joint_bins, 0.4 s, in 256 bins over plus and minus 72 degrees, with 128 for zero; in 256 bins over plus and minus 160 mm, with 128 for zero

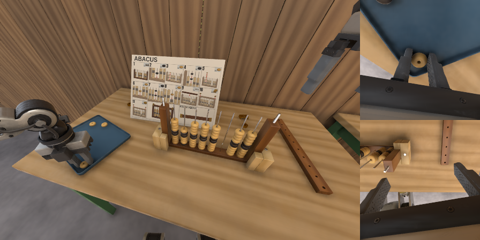R joints 141 64 -111 101 -63 111 -142, 370 -330 286, 0 0 -100, 0 -100 0, 110. L joints 101 81 -113 123 -95 80 -121, 338 340 17, 0 1 -100, 29 -96 -1, 26. Torso joints 320. Base. Head 1 41. Camera 124 2 401, 76 1 -66, 2 -100 0

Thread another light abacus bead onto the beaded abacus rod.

128 128 128 128 128 128 128 255 128 128 128 128 128 129 128 38 128 128 128 128 128 128
